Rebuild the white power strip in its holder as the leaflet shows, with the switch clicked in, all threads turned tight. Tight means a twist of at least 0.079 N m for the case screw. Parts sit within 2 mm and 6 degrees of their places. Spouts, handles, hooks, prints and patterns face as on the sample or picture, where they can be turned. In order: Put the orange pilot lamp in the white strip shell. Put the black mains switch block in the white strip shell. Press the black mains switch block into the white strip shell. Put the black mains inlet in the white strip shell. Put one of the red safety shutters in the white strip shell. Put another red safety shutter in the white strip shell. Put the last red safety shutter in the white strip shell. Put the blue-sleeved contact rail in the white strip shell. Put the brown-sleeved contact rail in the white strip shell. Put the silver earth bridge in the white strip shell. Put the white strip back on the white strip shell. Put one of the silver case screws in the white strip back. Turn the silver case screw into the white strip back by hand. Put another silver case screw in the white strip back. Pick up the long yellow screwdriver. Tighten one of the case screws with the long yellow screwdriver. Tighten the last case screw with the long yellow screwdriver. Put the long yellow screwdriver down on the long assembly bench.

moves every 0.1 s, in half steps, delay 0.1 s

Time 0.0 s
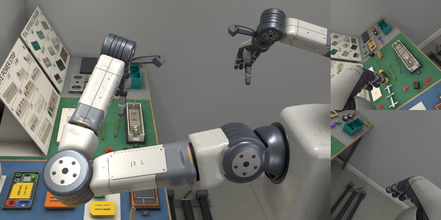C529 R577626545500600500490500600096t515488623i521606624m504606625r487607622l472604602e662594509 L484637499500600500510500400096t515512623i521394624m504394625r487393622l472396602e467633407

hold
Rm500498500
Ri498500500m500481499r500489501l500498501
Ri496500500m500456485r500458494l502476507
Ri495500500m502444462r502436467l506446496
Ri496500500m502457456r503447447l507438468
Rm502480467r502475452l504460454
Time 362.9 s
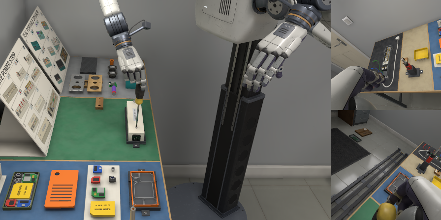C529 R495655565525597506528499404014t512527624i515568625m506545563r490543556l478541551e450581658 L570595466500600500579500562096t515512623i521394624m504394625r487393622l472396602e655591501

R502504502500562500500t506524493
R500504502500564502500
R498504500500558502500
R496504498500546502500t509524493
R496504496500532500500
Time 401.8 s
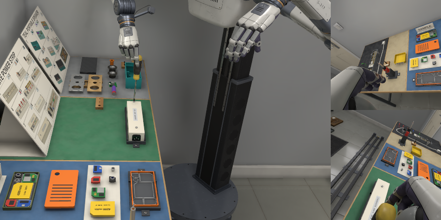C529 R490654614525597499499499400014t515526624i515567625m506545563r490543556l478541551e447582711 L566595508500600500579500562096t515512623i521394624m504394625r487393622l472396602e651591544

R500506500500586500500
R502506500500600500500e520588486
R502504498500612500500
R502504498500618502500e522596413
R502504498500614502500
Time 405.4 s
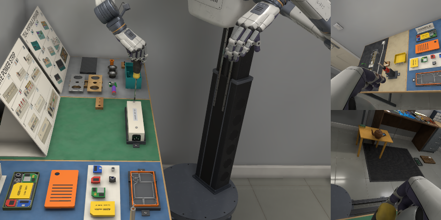C529 R490652611508597525596499473014t515526624i515567625m506545563r490543556l478541551e449590680 L565595508500600500579500562096t515512623i521394624m504394625r487393622l472396602e651591544

R506500497500398502500e528488394
R504498500500422502500
R502500502500450502500
R500500500500474502500
hold
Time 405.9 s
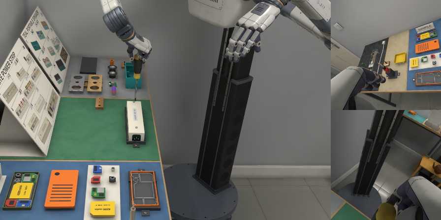C529 R491652611492597525596500529014t515526624i515567625m506545563r490543556l478541551e453589664 L566595508500600500579500562096t515512623i521394624m504394625r487393622l472396602e651591544

hold
hold
hold
R499500506
R499500510
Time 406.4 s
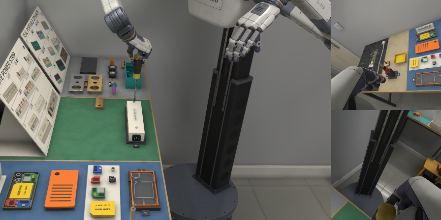C529 R491652610491596525595500531014t515526624i515567625m506545563r490543556l478541551e454588663 L565595508500600500579500562096t515512623i521394624m504394625r487393622l472396602e651591544

R498502516
R498504516
R497506512t501525492i504476492
R498508504
R500512500
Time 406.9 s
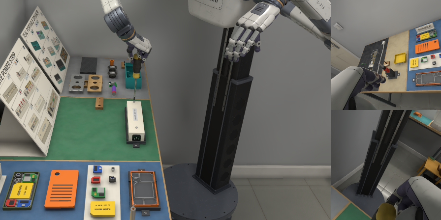C529 R490653614491596525595501531014t515526624i515567625m506545563r490543556l478541551e453589666 L565595509500600500579500562096t515512623i521394624m504394625r487393622l472396602e651591544

R500512500500506500500
R500508500500522500500
R498506500500542500500
R496506498500568500500e481504563
R494504499500590500500
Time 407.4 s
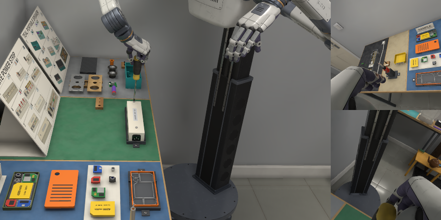C529 R490654613497596526600501507014t514526624i515567625m506545563r490543556l478541551e451591672 L566595508500600500579500562096t515512623i521394624m504394625r487393622l472396602e651591544

R494504501500608500500
R496504500500618498500e480498621
R494504503498620498500
R494504503498618500500e491474614
R496504502500602500500e496468583
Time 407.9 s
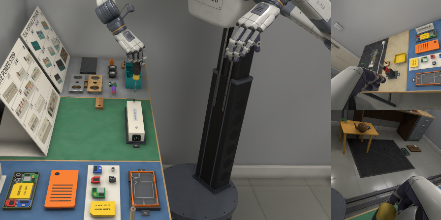C529 R490654613518597519572501431014t514526624i515567625m506545563r490543556l478541551e447590693 L566595509500600500579500562096t515512623i521394624m504394625r487393622l472396602e651591544

R498504502500586500500
R498504500500574500500e499472542
R498504502500570500500e500476534
R500504504500568498500
R500504504498568498500
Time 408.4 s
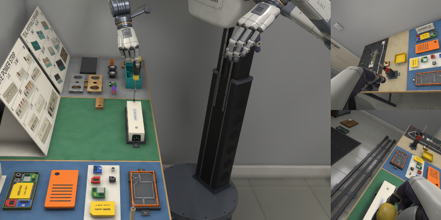C529 R490654613526597503507501400014t514526624i515567625m506545563r490543556l478541551e446582709 L566595508500600500579500562096t515512623i521394624m504394625r487393622l472396602e651591544

R500504504500568500500
R498506504500580502500
R498506504500596502500
R498504502500610500500e521588471
R500504502500616500500
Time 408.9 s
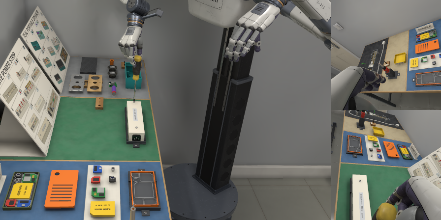C529 R489654613522597485441501419014t514526624i515567625m506545563r490543556l478541551e451598712 L566594509500600500579500562096t515512623i521394624m504394625r487393622l472396602e651591544

R500504502500612500500e524586411
R502504502500600500500
R502504502500578502500t503525492
R502504502500554502500e525542439
R500504502500532502500
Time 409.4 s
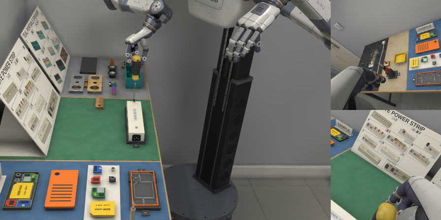C529 R489654613507596474403500476014t514526624i515567625m506545563r490543556l478541551e456613696 L566595508500600500579500562096t515512623i521394624m504394625r487393622l472396602e651591544

R500504502
hold
R500504500502500500500
hold
hold
